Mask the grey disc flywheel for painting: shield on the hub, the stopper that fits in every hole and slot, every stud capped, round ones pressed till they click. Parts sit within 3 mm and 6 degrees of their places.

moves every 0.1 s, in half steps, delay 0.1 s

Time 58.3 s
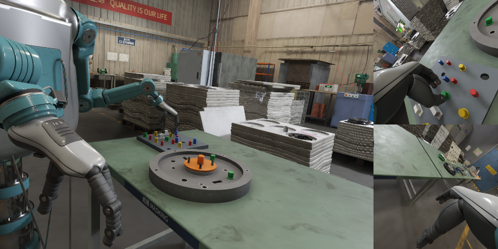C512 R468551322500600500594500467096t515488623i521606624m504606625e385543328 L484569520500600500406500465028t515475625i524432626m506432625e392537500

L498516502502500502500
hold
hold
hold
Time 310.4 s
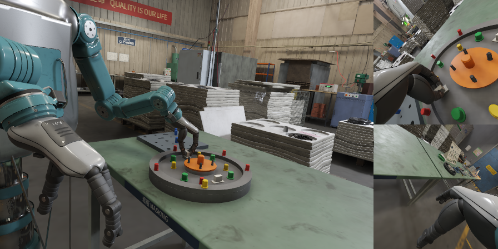C512 R468551321500600500594500467096t515488623i521606624m504606625e385543328 L507572461500600500412500453007t516464624i524443625m507443625e426541490

L498522500t505465482i496518492m498518490
L498524498t505464482m498519490
L498528500
L498532500m501518490
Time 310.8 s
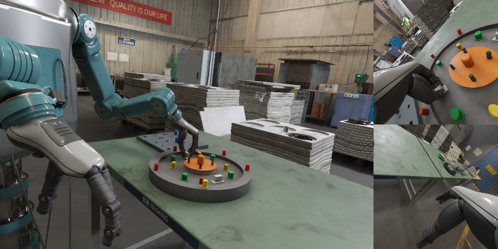C512 R468551321500600500594500467096t515488623i521606624m504606625e385543328 L507573461501600500412501453006t515464624i525444625m504444625e425541490

L498534500
L496532501
Lt505463481i495516493
hold
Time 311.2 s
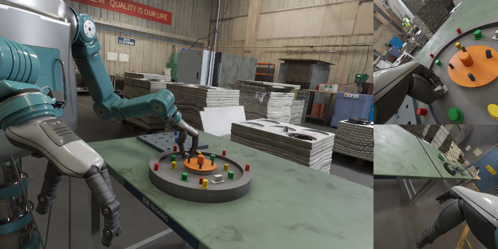C512 R468551321500600500594500467096t515488623i521606624m504606625e385543328 L507574461501600500412501453005t515465624i525444625m504445624e425541489

hold
L498516500t502480493i497508497m501509496
L496508501t501500500i501500500m500501500
L496506501t500501500i501499500m500499500
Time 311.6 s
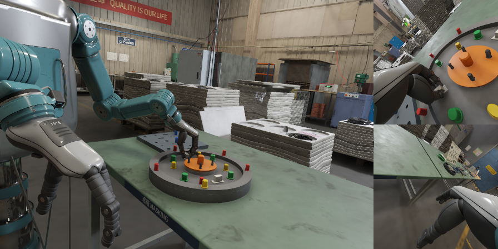C512 R468551321500600500594500467096t515488623i521606624m504606625e385543328 L507574461501600500412501453006t515465624i525444625m504444624e425541489

Lt500501500i501499500m499499500
L498502500t500501500i500498500m499498500
L500496500t500502500i500498500m500498500
L500490500t500507500i500492500m501492500
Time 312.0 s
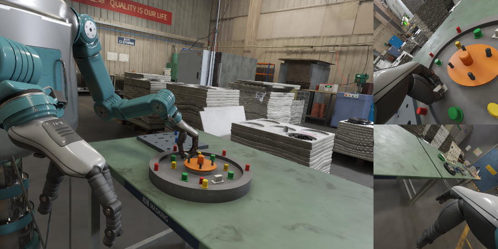C512 R468551321500600500594500467096t515488623i521606624m504606625e385543328 L507575461500600500412500453011t515467625i526442625m504442625e425541489

L500482500t500506500i499492500m502491500
L504470501i498494500m502494500
L511464504t500501500
L520474509e524488509
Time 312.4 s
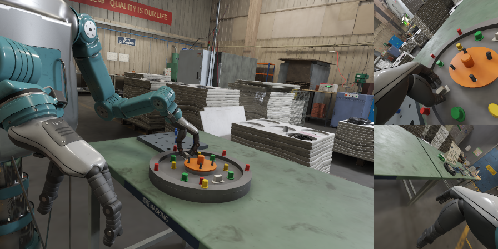C512 R468551321500600500594500467096t515488623i521606624m504606625e385543328 L507571461500600500412500453025t515473625i525434625m505434625e426541489

L524492513e519490507
L518514509
L507528503
L500534500
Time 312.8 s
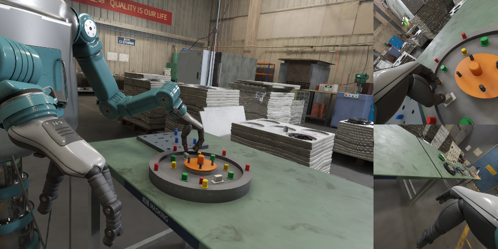C512 R468551322500600500594500467096t515488623i521606624m504606625e385543328 L511569463500600500412500453025t515473625i524433625m506433625e430539490

L498538500
L498540500
hold
hold
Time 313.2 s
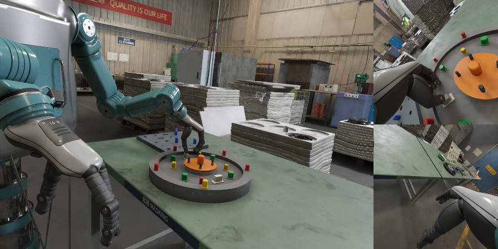C512 R467551321500600500594500467096t515488623i521606624m504606625e385543328 L512570463501600499412500453026t513474624i524433625m506434625e429539490

Lt504498500
Lt504498501
L496528503504500499500
L496510503t505498501
L498494502
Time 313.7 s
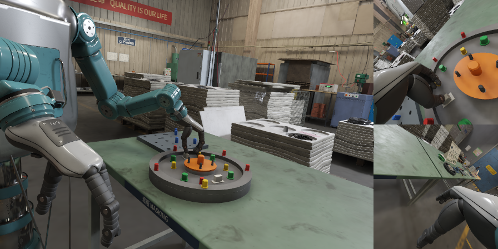C512 R468551321500600500594500467096t515488623i521606624m504606625e385543328 L511570463500600498412499453025t514474624i524433625m506434625e430539490

L498482500
L499470508502502498500t501499500
L502470526502504498500t498501500
L506480552500508500500
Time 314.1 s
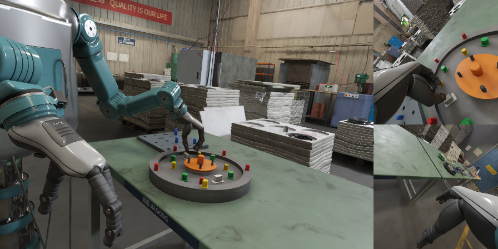C512 R468551321500600500594500467096t515488623i521606624m504606625e385543328 L511567463500600500411500454024t518472625i524433625m506434625e430539491

L509492575500514500500t498501500
L510496594500518500500e474466573
L511500601500520500500e473460575
L511500603500520500500
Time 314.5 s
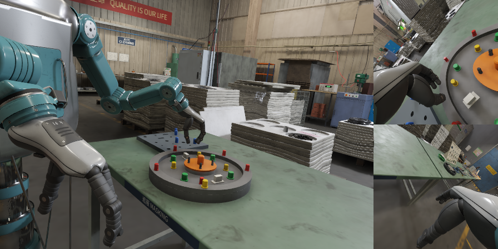C512 R468551321500600500594500467096t515488623i521606624m504606625e385543328 L513564478500600500408500462025t516473624i524433625m506434625e427534501

L511500603500518500500
L509500604500518498500
L509500604500518498500
L511504598500518500500
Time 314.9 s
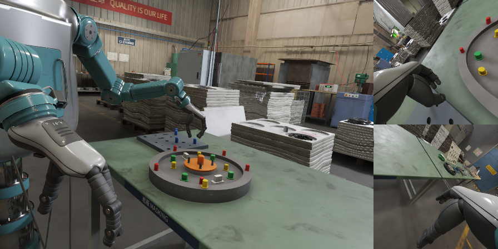C512 R468551321500600500594500467096t515488623i521606624m504606625e385543328 L515564499500600500403500475025t515473624i524433625m506433625e422526514

L509512588500514500500
L506522566500510500500
L503530536
L502528514
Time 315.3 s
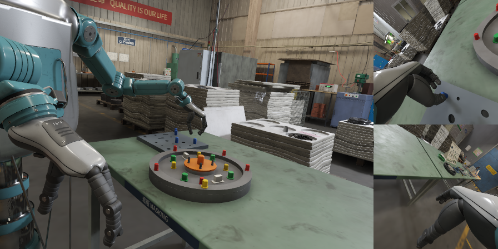C512 R468551322500600500594500467096t515488623i521606624m504606625e385543328 L517566517500600499401500485025t515473624i524433625m506433625e420520520

hold
hold
hold
hold
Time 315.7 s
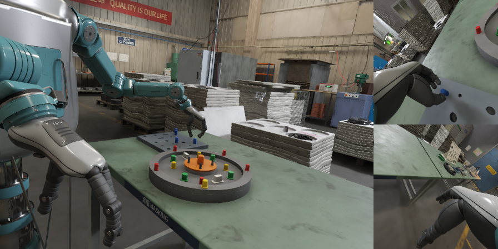C512 R468551321500600500594500467096t515488623i521606624m504606625e385543328 L517570519500600500401500486025t515473624i524433625m506433625e421520519

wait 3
L498510500
L498518498
L500522498
L500520500
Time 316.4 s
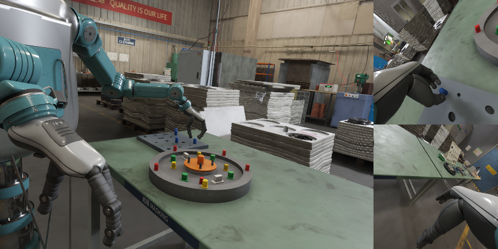C512 R468551321500600500594500467096t515488623i521606624m504606625e385543328 L517572519500600500401500486025t515473624i524433625m506433625e420521519

L500512500
L500504500
hold
hold
Lt500495500i500504500m500504500
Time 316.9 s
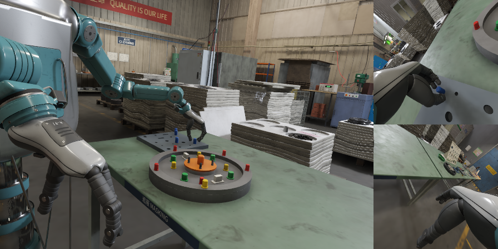C512 R468551321500600500594500467096t515488623i521606624m504606625e385543328 L517574519500600500401500486025t515473624i524433625m506433625e420522518

hold
Lt500495500i500504500m500504500
Lt500495500i500504500m500505500
Lt500495500i500504500
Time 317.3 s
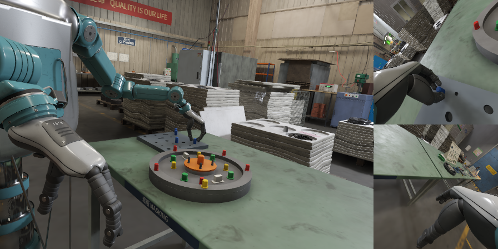C512 R468551321500600500594500467096t515488623i521606624m504606625e385543328 L517574519500600500401500486016t516468625i524437625m506438625e420522518

Lt500495500i500504500m500505500
Lt499495500i500504500m500505500
Lt500499499i499500500m501500500
Lt500493497i499502499m500502498
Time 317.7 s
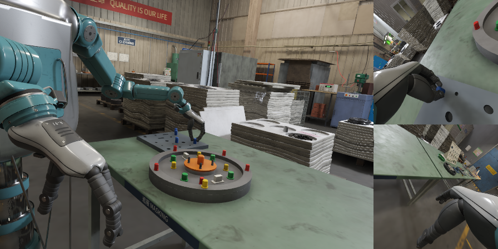C512 R468551321500600500594500467096t515488623i521606624m504606625e385543328 L517574519500600500401500486008t515465625i524441626m506442626e420522518

Lt501487495i499505498m500504497
Lt502484494i499507497m499507496
Li499508497
L500492500
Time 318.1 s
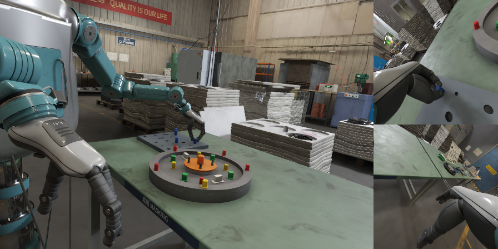C512 R468551321500600500594500467096t515488623i521606624m504606625e385543328 L517574519500600500401500486006t515462624i524441625m506442624e420522518

L500478500t501487496m500506498
L502460498500502500500
L502448490500508500500
L503442469500516500500
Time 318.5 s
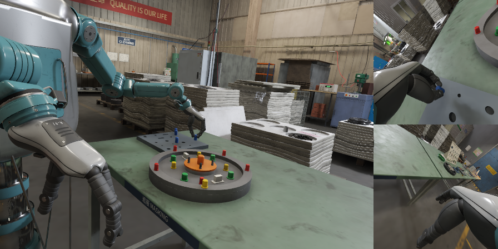C512 R468551321500600500594500467096t515488623i521606624m504606625e385543328 L517569518500600500401500487006t515462624i524441625m506442625e420521519

L506440443500526500500
L510448418500534500500
L513462401500538500500
L514478393500538500500
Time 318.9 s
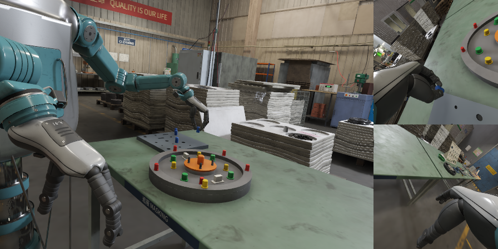C512 R468551321500600500594500467096t515488623i521606624m504606625e385543328 L518558505500600500400500507005t515462624i524441625m506442625e423516522

L514488389498538500500
L512494389498538500500
L512498389498538500500
L514500389500538500500
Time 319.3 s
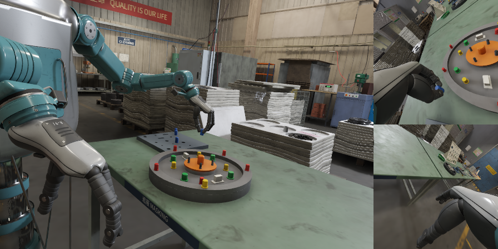C512 R468551321500600500594500467096t515488623i521606624m504606625e385543328 L521555482500600500406500533005t515462624i524441625m506442625e431515519

L514500389500538500500
L514500389498538500500
L512500389498538500500
L512500393498534500500
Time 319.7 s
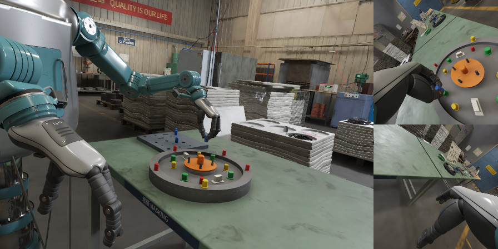C512 R468551321500600500594500467096t515488623i521606624m504606625e385543328 L524555459500600500418499557005t515461624i524441625m506443625e443518511

L513500399500524500500
L514504419500514498500
L512510448
L511512476498502500500
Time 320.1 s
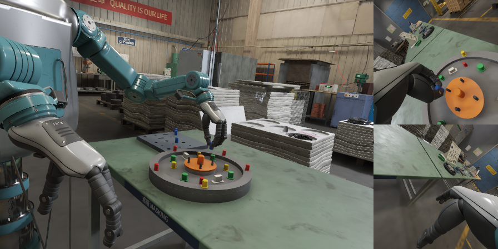C512 R468551321500600500594500467096t515488623i521606624m504606625e385543328 L527556440500600501428500569005t515461624i524441625m506443625e452521498

hold
L502502500
hold
L500500500
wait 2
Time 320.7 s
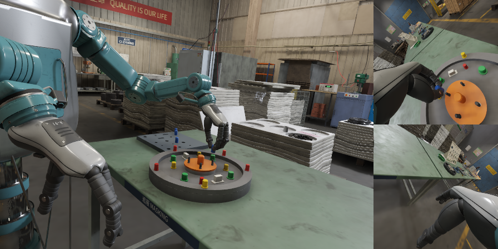C512 R468551321500600500594500467096t515488623i521606624m504606625e385543328 L528557438500600500428500570005t515461624i524441625m506443625e453522496

hold
L496514503
L492528503t502488495i498508497m500506497
L496530503
L504522499
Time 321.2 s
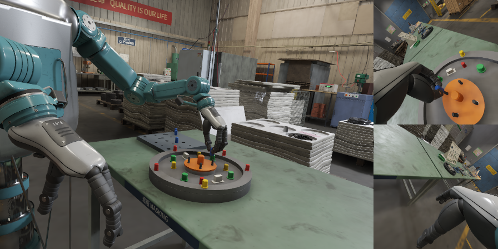C512 R468551321500600500594500467096t515488623i521606624m504606625e385543328 L527561439500600500428500570005t516461624i524441625m506443625e452523496

L508516499
L508512497
L504510499
L502506500
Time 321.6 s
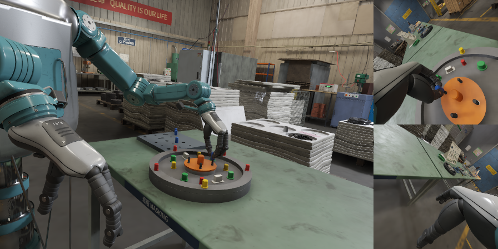C512 R468551321500600500594500467096t515488623i521606624m504606625e385543328 L528564439500600500428500570005t516461623i524441625m506443624e452524495

L500504500
hold
hold
hold
L498510500t501494498i499504499m500503499
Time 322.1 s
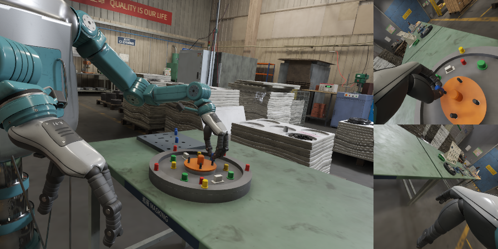C512 R468551321500600500594500467096t515488623i521606624m504606625e385543328 L528564439500600500428500570005t516462623i524441625m506443624e452524494

L498520500t500499500i500501500m500501500
L498518500t500501500i500499500m500499500
L500508500t500501500i500498500m500498500
L500502500t500502500i500498500m500497500
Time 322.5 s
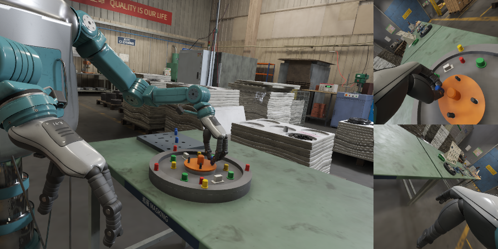C512 R468551321500600500594500467096t515488623i521606624m504606625e385543328 L528567439500600500428500570007t516463624i524440625m506442625e452525494

Lt500503500i500497500m500497500
L500496500t500508500i500494500m500492500
L502488500
L505478495t499506500i499497500
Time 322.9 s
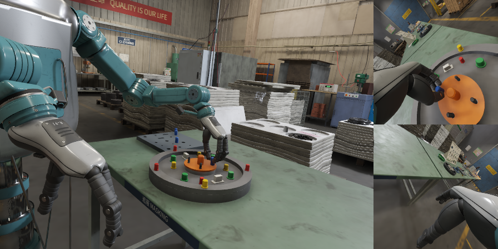C512 R468551321500600500594500467096t515488623i521606624m504606625e385543328 L528567439500600500428500570018t516468624i524435625m506436625e451525494

L509472491
L517480481
L525494476
L520512483m501500501
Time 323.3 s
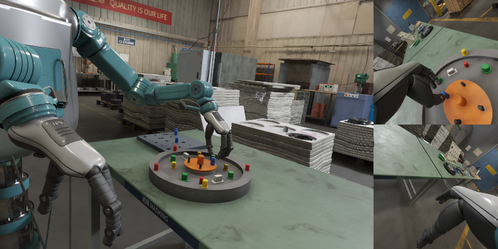C512 R468551322500600500594500467096t515488623i521606624m504606625e385543328 L531563436500600500428500570024t515472624i523433625m506433625e454523492

L507524493
L500532500
L498544502t500500501
L498546502t499500501
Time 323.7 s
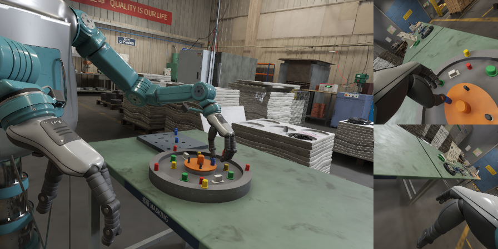C512 R468551322500600500594500467096t515488623i521606624m504606625e385543328 L533564434501600499428501570025t516473624i523433625m507433626e456523489

hold
hold
Lt498498501
hold
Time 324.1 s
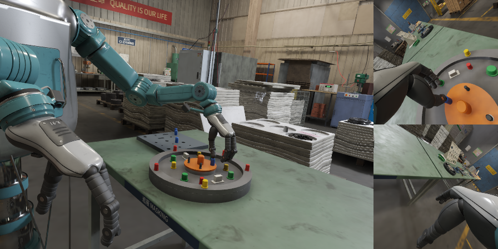C512 R468551321500600500594500467096t515488623i521606624m504606625e385543328 L533564434500600500428500570027t516475624i523433625m507433626e457523488

L496534503t498497501
L497514505
L499498504
L498482502
L494472511497498496500
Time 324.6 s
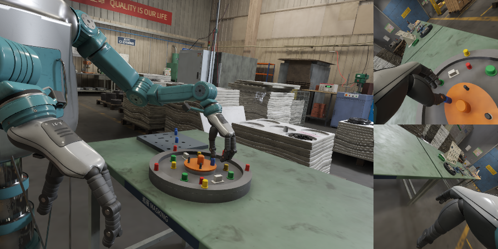C512 R468552321500600500594500467096t515488623i521606624m504606625e385543328 L533564434499600501428498570025t515473625i523433625m507433626e457523489

L486470526500496498500t500501500
L477480552500490500500t501501499
L469490575500484500500
L459500591500478500500
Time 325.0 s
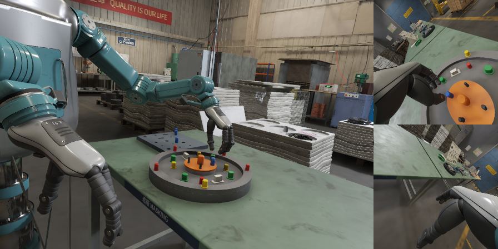C512 R468551321500600500594500467096t515488623i521606624m504606625e385543328 L530559440500600500426500567024t514472625i523433625m507433626e454522495

L456500598500476500500
L456500600500476500500
L456500600500476500500e431480567
L456502598500476500500
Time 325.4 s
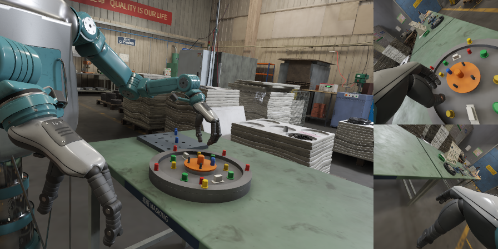C512 R468551321500600500594500467096t515488623i521606624m504606625e385543328 L521558459500600500416500554025t515473624i523433625m507433626e441519511

L456502598500476500500
L456502600500476502500
L456502600500476502500
L456502600502476502500
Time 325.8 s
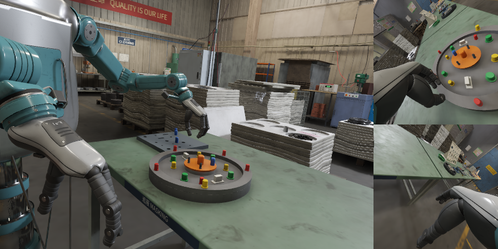C512 R468551321500600500594500467096t515488623i521606624m504606625e385543328 L512558480501600499408501539025t515473624i523433625m507433626e426514522

L456502600502476502500
L454506598502476500500
L454514598500476500500
L459526591500478502500
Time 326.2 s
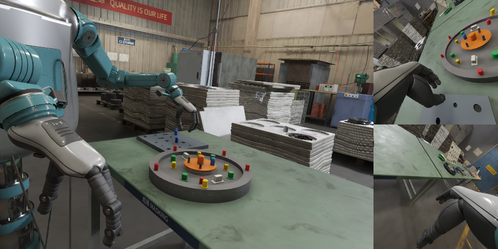C512 R468551321500600500594500467096t515488623i521606624m504606625e385543328 L503559500501600500403501523025t515473624i523433625m507433626e410513526

L467542576502484502500
L477548552
L488546526
L497532507500500500500
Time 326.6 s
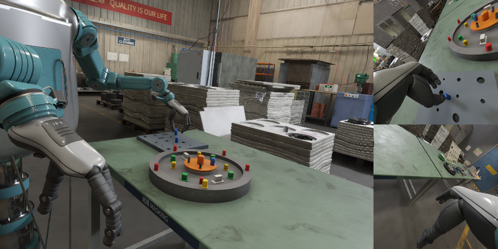C512 R468551321500600500594500467096t515488623i521606624m504606625e385543328 L496566516500600500401500511025t515473624i523433625m507433626e400515524

L500516500
hold
hold
hold
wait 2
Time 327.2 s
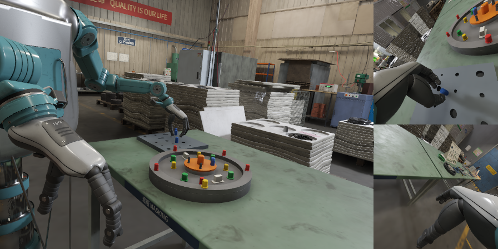C512 R468551321500600500594500467096t515488623i521606624m504606625e385543328 L495570517500600500401500511025t515473624i523433625m507433626e400516524

hold
L502508498
L502516498
L500522498
L498520500
hold
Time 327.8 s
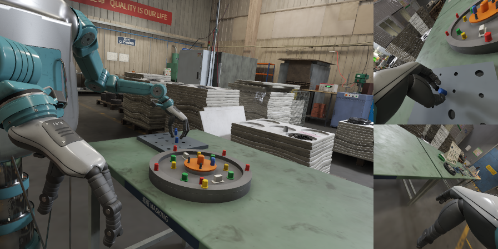C512 R468551321500600500594500467096t515488623i521606624m504606625e385543328 L496573516500600500401500511025t515473624i523433625m507433626e400517523

L500504500
hold
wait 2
Lt500496500i500504500m500506499
hold
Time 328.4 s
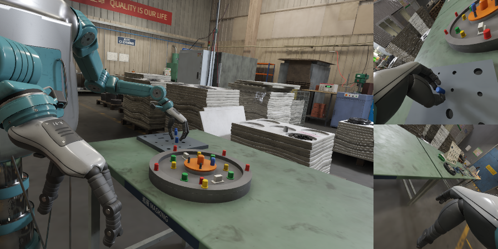C512 R468551321500600500594500467096t515488623i521606624m504606625e385543328 L496574516500600500401500511025t515473624i523433625m507433626e400518523

Li500504500m500505500
Lt500497500i500504500m500504500
Lt500497500i500504500m500504500
Lt500497500i500504500m500505500
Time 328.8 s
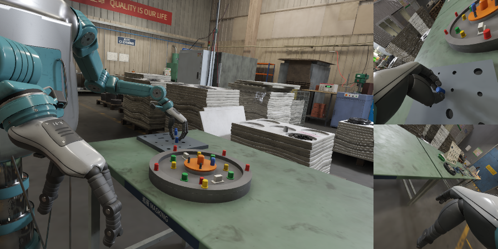C512 R468551321500600500594500467096t515488623i521606624m504606625e385543328 L496574516500600500401500511014t515468624i523439625m507440625e400518523

Lt500497500i500504500m500505500
Lt500501500i500504500m499500500
Li500505500
Lt500499500i500502500m500501500
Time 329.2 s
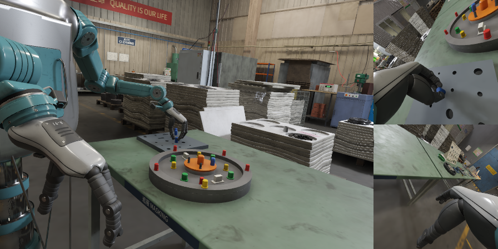C512 R468551321500600500594500467096t515488623i521606624m504606625e385543328 L496574516500600500401500511010t515468624i524443626m506442625e400518523

Lt500492498i500501499m500504499
Lt501489497i499502498m500506498
L500492502t501491498i499502499m500504498
L500478502t501491498i499504499m500505498
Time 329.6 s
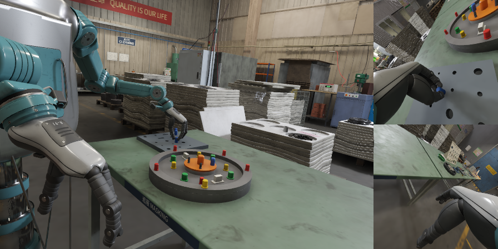C512 R468551321500600500594500467096t515488623i521606624m504606625e385543328 L496574516500600500401500511008t515466624i524443625m506444625e400518523

L501460496t501490497i499505498
L504448489500502500500i499506498m499505498
L512440470500504500500
L519440440500506500500t501490497m499506497
